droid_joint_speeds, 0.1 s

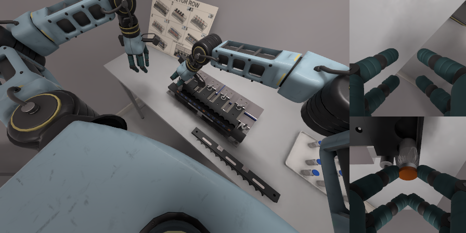R joints 99 -10 -106 69 -74 48 88, 455 225 134, 9 46 -88, -98 22 1, 16, tips 19 -15 130, 19 17 130, -19 6 127, -19 -6 127. L joints 89 86 -78 119 -85 99 -120, 387 369 195, 0 0 -100, -89 -46 0, 20, tips 19 18 131, 19 -18 131, -19 -18 131, -19 18 131. Torso joints 692. Base. Camera 107 35 551, 38 23 -90, 52 -86 0

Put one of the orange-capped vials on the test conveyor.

[-0.03, -0.01, -0.03, -0.01, -0.02, -0.03, 0.01, 0.99, 0.000, 0.000, 0.000, 0.000, 0.000, 0.000, 0.000, 0.000, 0.000, 0.000, 0.000, 0.000, 0.00, 0.00, 0.00, 0.00, 0.00, 0.00, 0.00, 0.82, 0.000, 0.000, 0.000, 0.000, 0.000, 0.000, 0.000, 0.000, 0.000, 0.000, 0.000, 0.000, 0.000, 0.000, 0.000, 0.00]
